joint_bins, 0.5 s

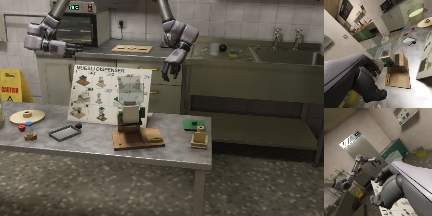R joints 1 32 107 112 -82 11, 368 -166 384, -58 79 -20, 81 59 -1, 35, tips 15 22 124, 23 72 125, 5 71 125, -11 40 66, -27 38 60. L joints 21 19 94 45 -84 -39, 562 302 293, 4 -3 -100, -71 70 -5, 45, tips 15 -16 124, 23 -76 125, 5 -76 125, -11 -40 66, -27 -38 60. Torso joints 657. Base. Camera 2030 210 756, -92 3 -39, 3 100 3

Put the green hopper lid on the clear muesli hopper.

128 128 128 128 128 128 92 128 128 128 128 128 128 128 128 128 128 128 128 128 128 128 84 152 122 119 193 172 109 128 128 128 128 127 128 128 128 128 128 128 127 128 128 128 128 128 128 128
